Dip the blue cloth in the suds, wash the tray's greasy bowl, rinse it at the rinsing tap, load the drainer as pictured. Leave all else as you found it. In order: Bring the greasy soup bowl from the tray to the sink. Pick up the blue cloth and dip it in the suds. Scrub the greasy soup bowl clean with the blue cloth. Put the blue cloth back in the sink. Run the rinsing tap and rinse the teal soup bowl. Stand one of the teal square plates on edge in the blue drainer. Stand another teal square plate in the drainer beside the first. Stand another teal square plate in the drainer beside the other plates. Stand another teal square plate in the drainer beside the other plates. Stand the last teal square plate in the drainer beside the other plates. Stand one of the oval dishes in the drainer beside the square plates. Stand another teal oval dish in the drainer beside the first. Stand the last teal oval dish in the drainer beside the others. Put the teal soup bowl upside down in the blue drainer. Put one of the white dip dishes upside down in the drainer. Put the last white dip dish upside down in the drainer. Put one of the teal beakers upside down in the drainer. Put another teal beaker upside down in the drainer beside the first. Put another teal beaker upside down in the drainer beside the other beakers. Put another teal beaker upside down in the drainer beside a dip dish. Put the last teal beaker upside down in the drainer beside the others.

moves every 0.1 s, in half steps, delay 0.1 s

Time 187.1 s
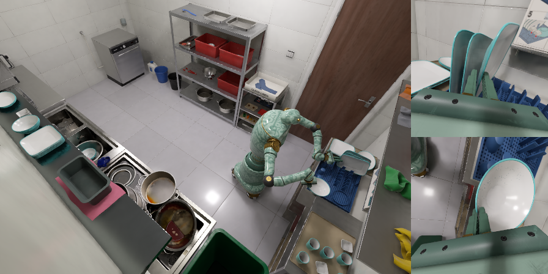C550 R720879437541591499591459488003e628850432 L825890509598498481481499402015e778862586

hold
hold
hold
hold
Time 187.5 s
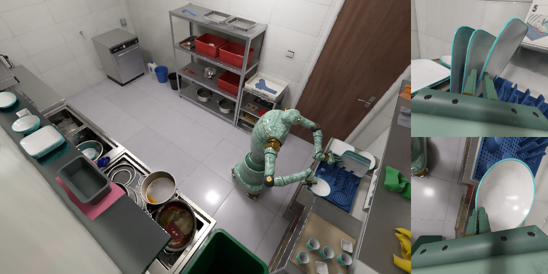C550 R720879437541591499591459488003e628849432 L826890509598500481481500402015e778862586

hold
L487498505
L471496510
L455492519495498503500
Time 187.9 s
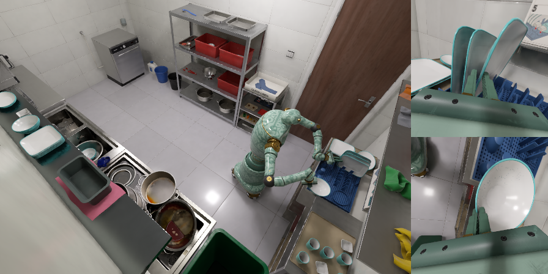C550 R720879437541591499591459488003e628849432 L823890509598500481481500402015e778863586

L449488530490498506500e504514528
L457474548483498513500
L474458564473498521500
L491448578464498525500
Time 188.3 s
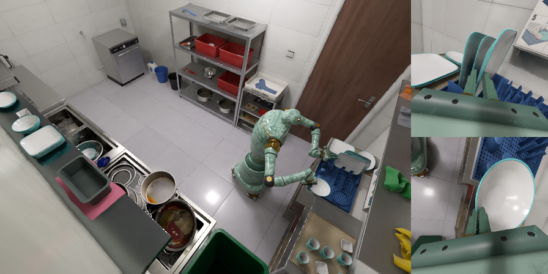C550 R720879437541591500591459488003e628849432 L814885518598508482483486403014e780864597

L502446584461498528500
L515464591459496528500e512480605
L528486600457494530500
L540512607457492528497
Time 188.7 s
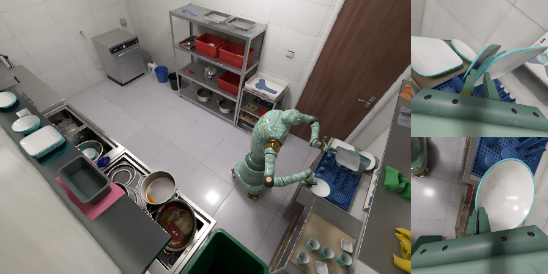C550 R720879436541591500590459487003e628849432 L815879534594523476489455411014e783861618

L536542598458496532500
L535554583458498532500
L532554579459498530500
L533556585459498530500
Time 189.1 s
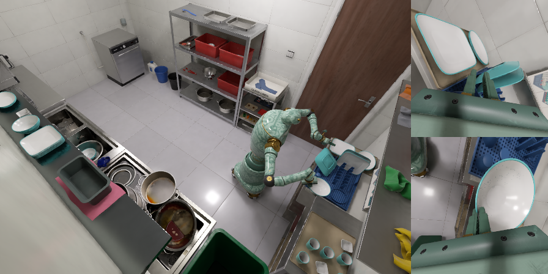C550 R720879437541591500591459488003e628849432 L823889554588536469504430429016e777859643

L532558587460500532500
L533556583460500532500
L532554580461500530500
L530552578461500528500
